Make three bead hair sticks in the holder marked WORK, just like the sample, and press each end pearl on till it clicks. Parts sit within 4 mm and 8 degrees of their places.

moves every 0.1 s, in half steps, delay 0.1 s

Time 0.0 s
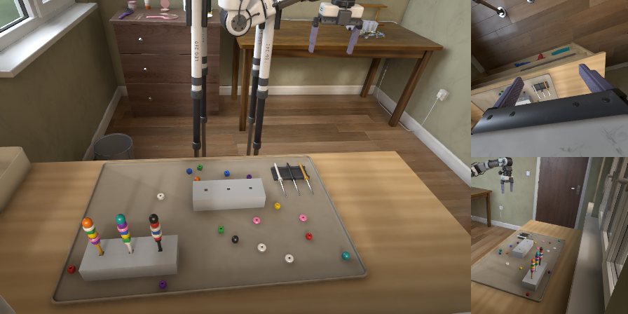C539 R573571466500600499600500504110e582535553

hold
B503498501
B511494502
B523488505
B534482507
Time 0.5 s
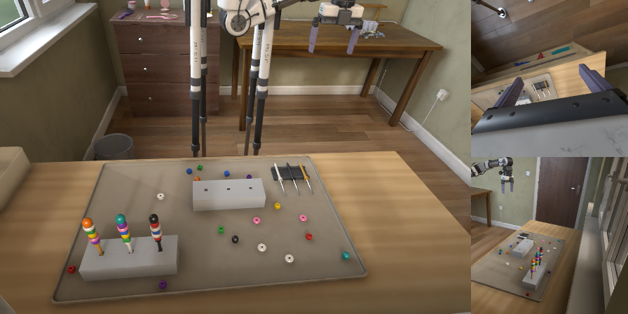C539 R572570464500600499600500505110e581535551

B543476509
B550473511
B554471512
B556470512
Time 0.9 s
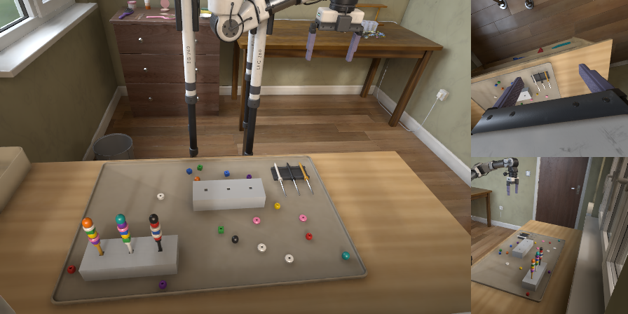C539 R566571446500600499600500508110e574535535

B555471511
B551473511
B544476510
B536480508
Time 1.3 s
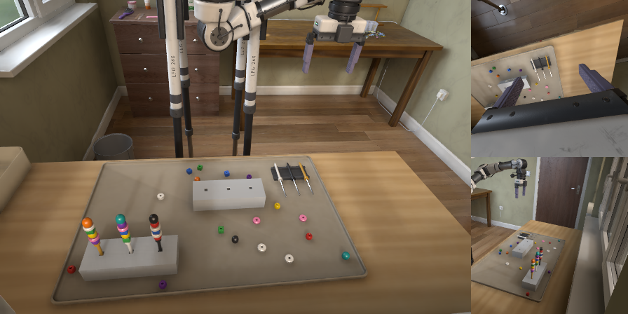C539 R560571424500600499599500511110e564535513

B527485506
B516491503
hold
hold
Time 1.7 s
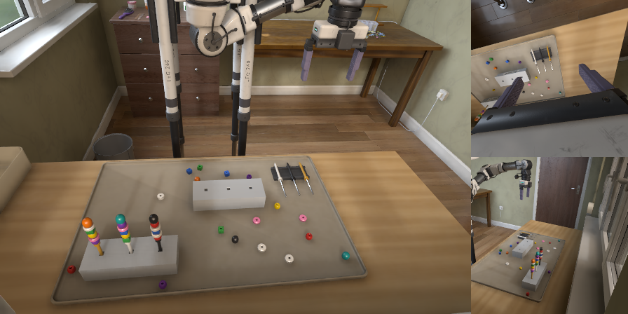C539 R557571415500600499599500513110e560535502

R500502498504500500460 B500500500
R500514488510500500460
R498544478520500502460
R500572474530500504460e515508426
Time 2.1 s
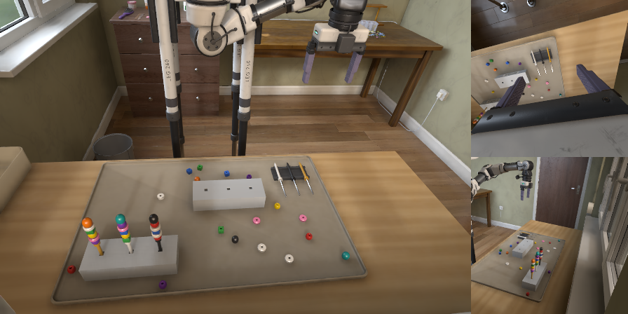C539 R558573413499600505599500512094e560534499

R500590472534500504460e515514412
R500598468536500502460e513524406
R498600466534500502470e511536402
R498600468534500502500e501528396
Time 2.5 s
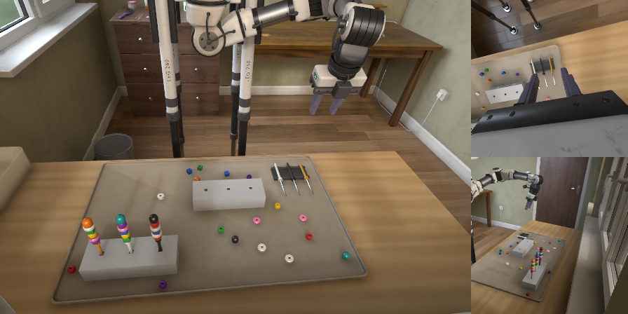C539 R558593407496595530599501513037e563538481

R500600468534500502500e493526396
R500598468534500502500e485530392
R500596466534500504500e477536388
R502592468532500504500e467536386
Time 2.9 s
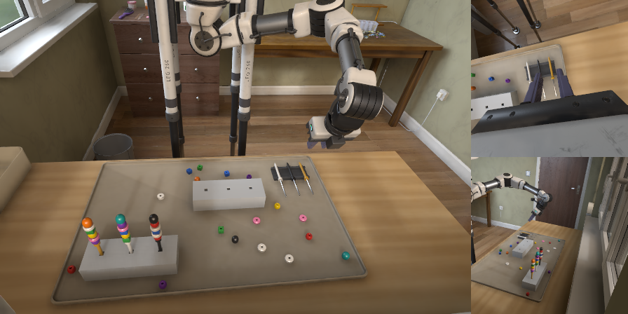C539 R557615400493583555599501513028e562545458

R500584474526500502500e471550408
R500570480520502500500e477556434
R500552490e486540460
R500534494e496524486
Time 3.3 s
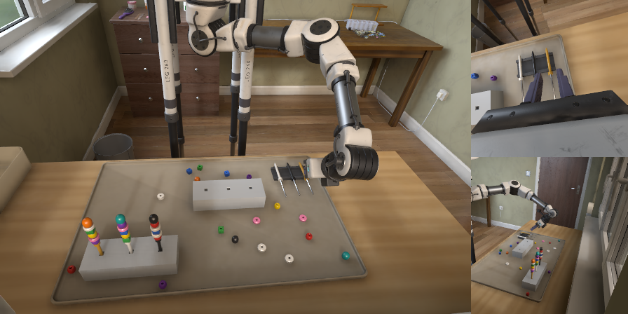C539 R557632394491571570599501512028e556555437

R500518498e500510498
R500506500500500500500e500504500
hold
hold
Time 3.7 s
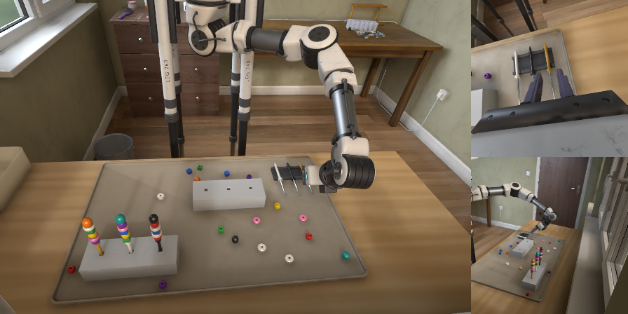C539 R557636394491571570599501512028e555559435

R498516512
R496530524
R496532528
R498526522500498502500
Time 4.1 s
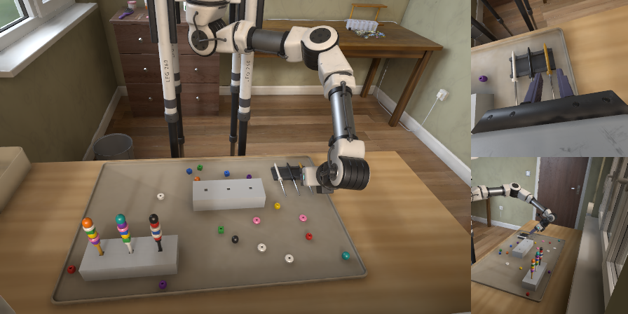C539 R557640397491571570599501512028e556560437

R500516514
R500508506
R498502502
hold
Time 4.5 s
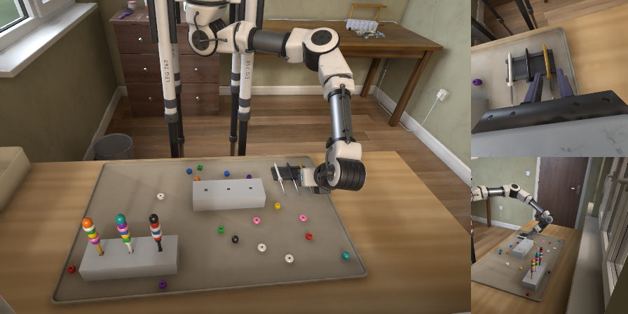C539 R556643400490571570599501513028e558562439

R500500500
R500500500500500500472
hold
R500500500
hold
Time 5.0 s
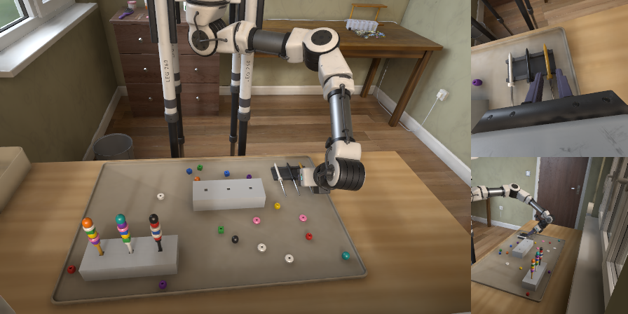C539 R556643400490571570599501513019e558562439

hold
hold
R500496500
R498480500
R496462498498502500500e500468510
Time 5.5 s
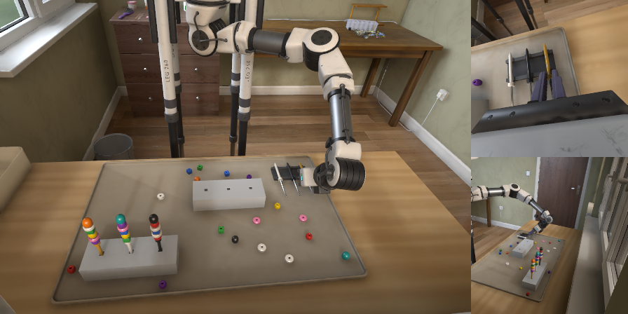C539 R556642400490571570599501513011e558561440

R492456496488508500500e504454520
R484460494478514502500
R480464490472518502500
R478466488470520502500
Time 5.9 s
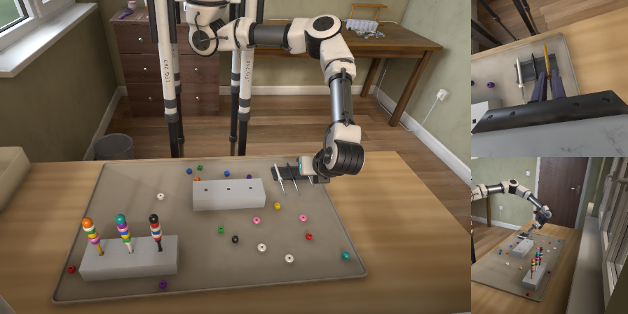C539 R554634399494577563600502507011e559553444

R474468486468520504500
R472470486468520504500
R472472486468520502500e504464542
R468474486470520502500e505472546
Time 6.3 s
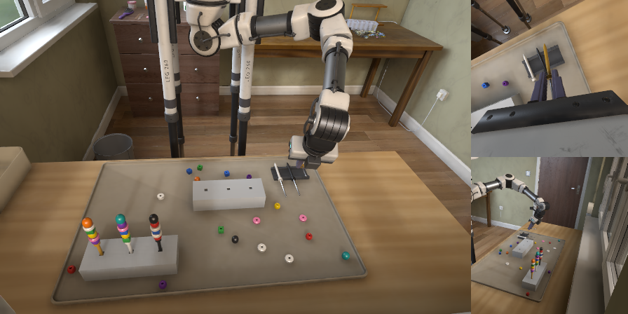C539 R549627396501590544600503491011e561545454

R464476484470520504500e513504546
R462478484470520508500e517522548
R456480483472520512500
R446480481472518516500
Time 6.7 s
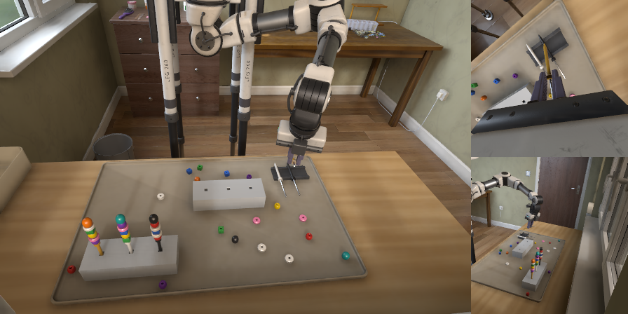C539 R542621393504598521597501475011e563544464

R440482479474518518500
R438486481474520520500
R438488481474520520500e510526526
R436490479472520520500e508528522
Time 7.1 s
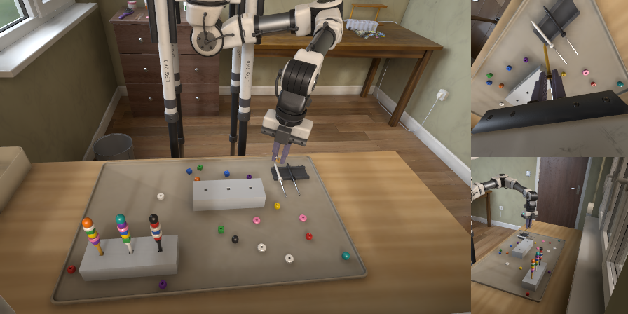C539 R529617389494600501592506461011e566548471

R434490479472520518500
R434490481474518518500
R434488481474518520500
R436488481474520520500e506544510
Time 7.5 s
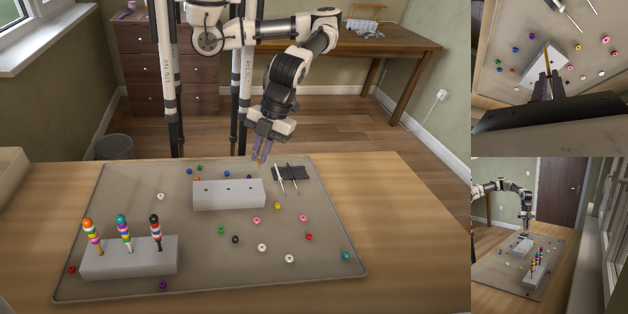C539 R515615384479596482584508446011e567555475

R434488483474520518500
R434488483472520518500
R434488481472520518500
R434486483474518518500e500552498
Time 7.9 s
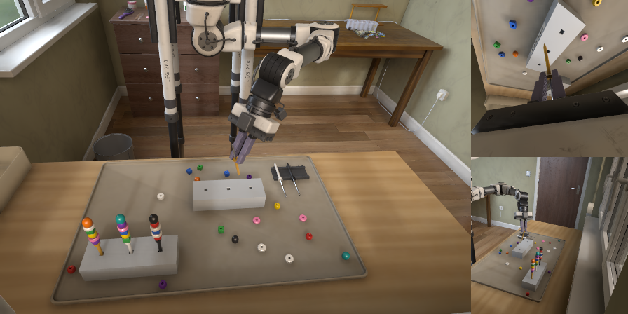C539 R501612380463587467574506433011e568566476

R438488485476518518500e500550500
R444492487476518516500e498552500
R458504490482512514500e496546500
R472514494490508508500e496536498
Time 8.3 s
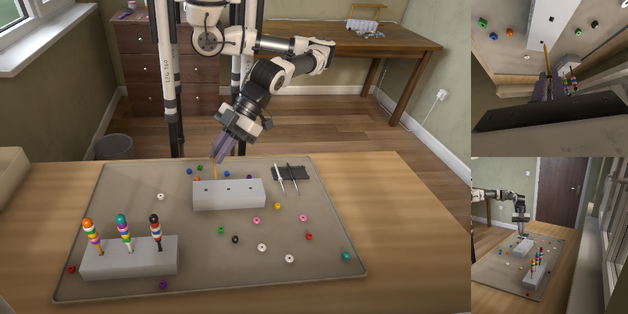C539 R488609377448574458564501423011e568577475

R486522498494504504500e496528502
R494526500
R498518500500500500500
hold
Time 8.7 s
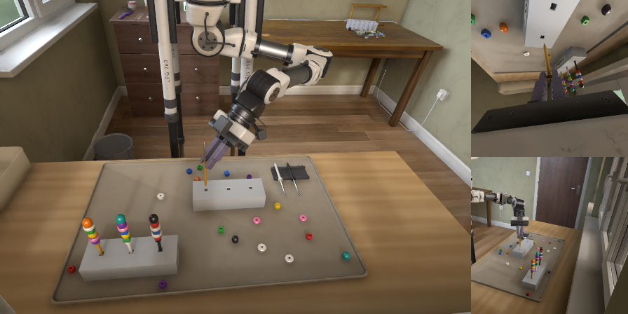C539 R484613376443569455561499421011e567583475

hold
hold
R502502500
R502508500
R502510500502500502500
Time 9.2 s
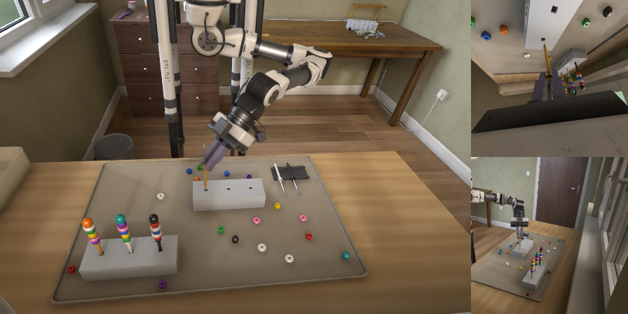C539 R484614376444570456561499421011e567584475

R502510500
R502512502
R500512502
R500512500
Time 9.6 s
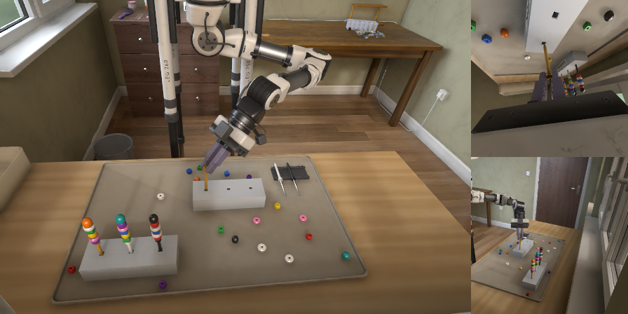C539 R485616376443569456561500421011e567585476

R500512498
R500512500
R500510500
R500510500
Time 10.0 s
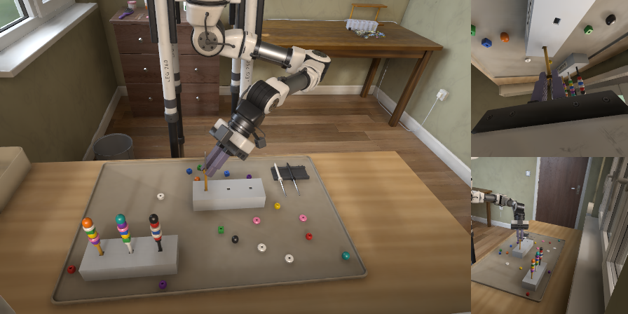C539 R484619376443569456561500421011e566587476

R500512500
R500512500
R502512500
R502512500
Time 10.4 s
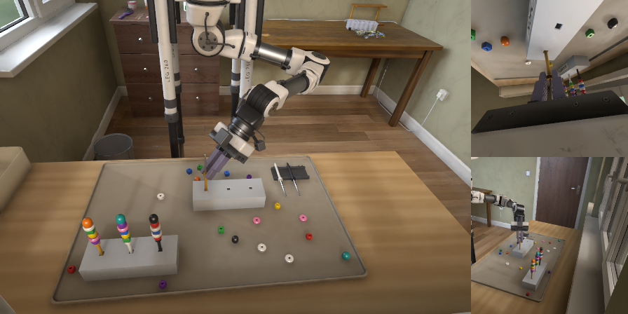C539 R484621376443569456561500421011e566588476

R500512500
R500512500
R500510500e500500500
R500508500e500500500
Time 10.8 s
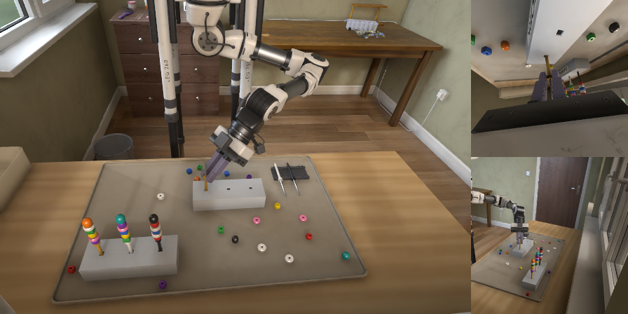C539 R485624376443569456561500421011e566590477

R500506500e500500500
Re500502502
hold
hold
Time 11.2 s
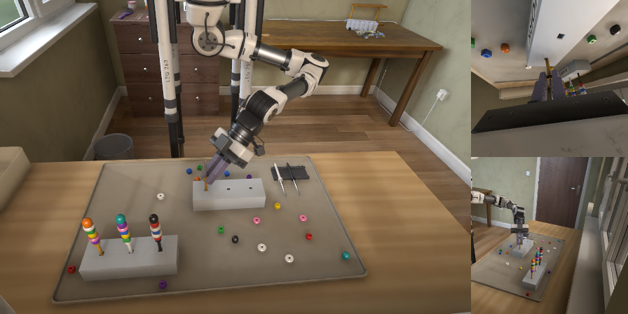C539 R484625376443569456561500421011e566590477

R500500500500500500517
hold
hold
hold
hold
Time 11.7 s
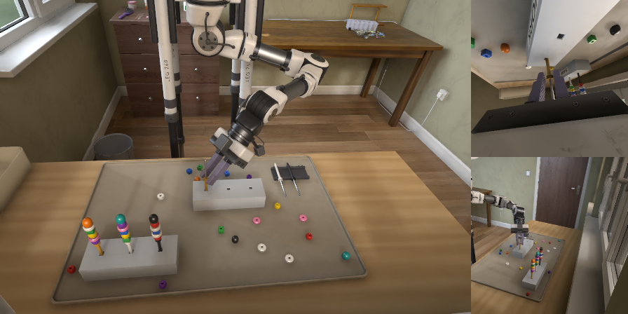C539 R485625376443569456561500421025e566590477

hold
R504496502
R516486510
R530478516502498500500
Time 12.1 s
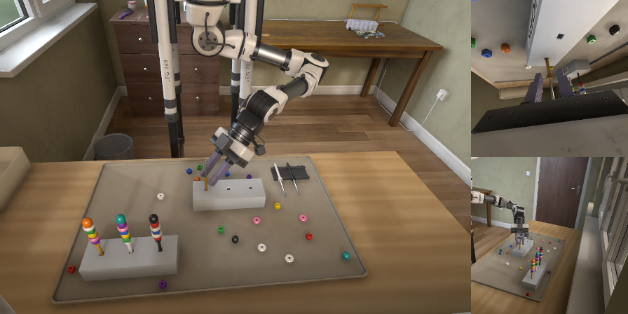C539 R485625376443569456561500421028e566590477

R540478516510496496500
R544486515518492494500e510456510
R540496510524486490500
R534502508528484486500
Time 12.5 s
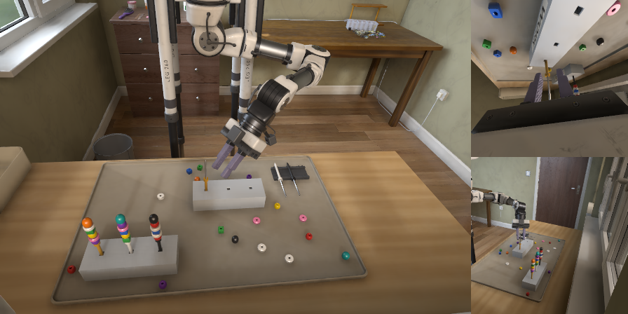C539 R493621379446574459563504423028e567584482

R532506506530484486500
R534510506530484488500
R534512506530484488500
R534512504530484486500
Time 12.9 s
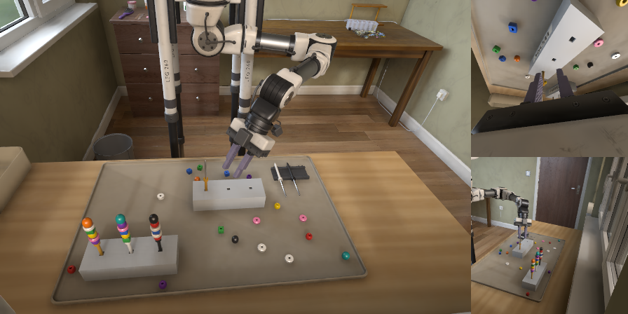C539 R501623381459587473574515435028e568573476

R534512504530484486500e496448464
R536512506530484486500
R536510506530484486500
R534510506530486486500
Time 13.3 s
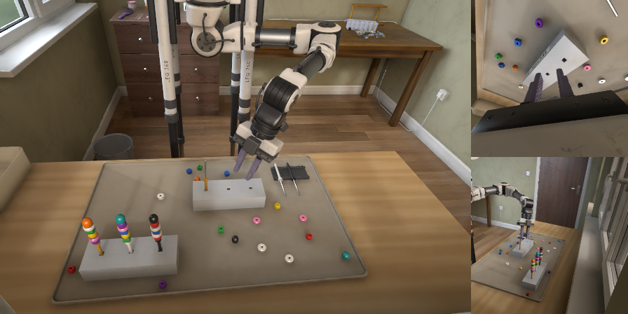C539 R508625383470595490583521448028e567563469

R534510506530486486500
R534510506530484486500
R534510506530484486500
R534510506530484486500e486478460
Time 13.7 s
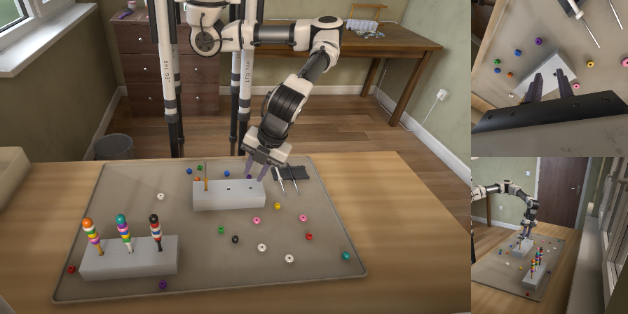C539 R516628384479597509590523464028e565558460

R534508506530484486500e484478458
R532506506528484486500
R532506506528484486500
R534506506530484486500
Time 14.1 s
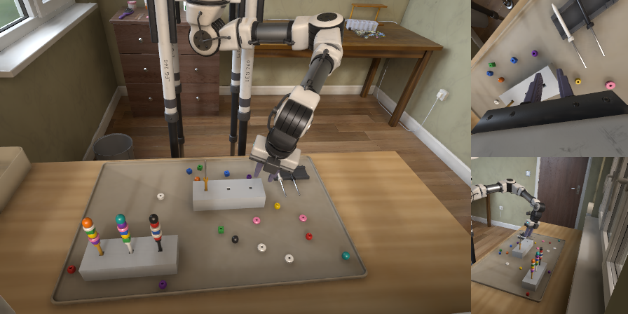C539 R522629385485595527595521478028e562554451

R532506506530484486500
R530506506530484486500
R530506506530484486500e478500458
R528506506530484486500
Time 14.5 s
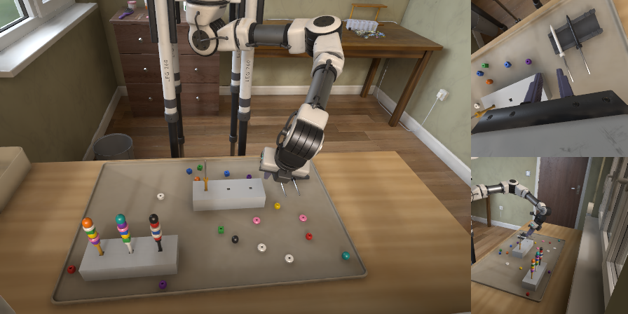C539 R530631387490587549599514496028e558554442

R524504506530484488500
R520506508528486488500
R518508508524488488500e478502466
R518508508516490490500e480486474
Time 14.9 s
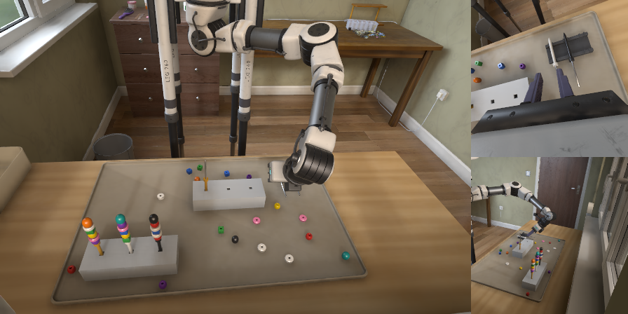C539 R534632388490576564599506508028e554557434

R516512512508496496500e492492490
R512516514
R506510508500500500500
hold
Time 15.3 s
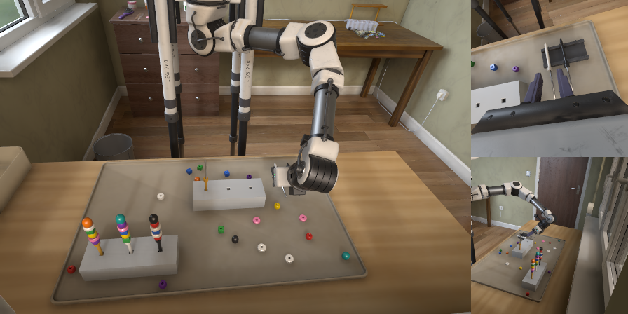C539 R538635391490571570599501512028e552556431

hold
R498516512
R496532526
R496534530
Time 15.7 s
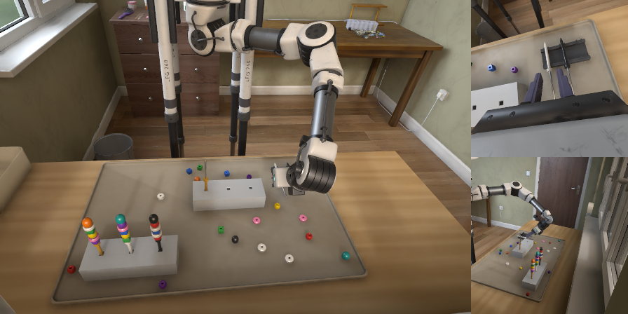C539 R537637392490571570599501513028e553556431

R496526524
R498516516
R500508508
hold
